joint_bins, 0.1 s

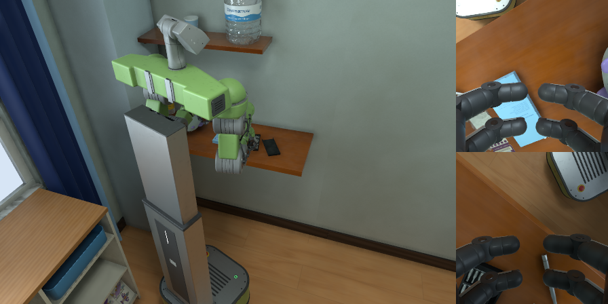R joints -31 -14 62 58 129 135 9, 433 11 981, -1 -1 -100, -88 48 0, 20, tips 18 -18 130, 18 18 130, -18 18 131, -18 -17 131. L joints 16 -31 80 66 114 155 -2, 425 299 1057, 1 0 -100, 16 99 0, 8, tips 18 12 130, 18 -12 131, -18 -12 130, -18 12 130. Torso joints 847. Base. Camera -700 -900 2093, 58 54 -61, 65 -76 -4

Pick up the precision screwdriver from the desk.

120 143 118 119 132 120 127 39 128 128 128 128 128 128 128 128 128 128 128 128 128 128 128 128 128 128 128 17 128 128 128 128 128 128 128 128 128 128 128 128 128 128 128 128
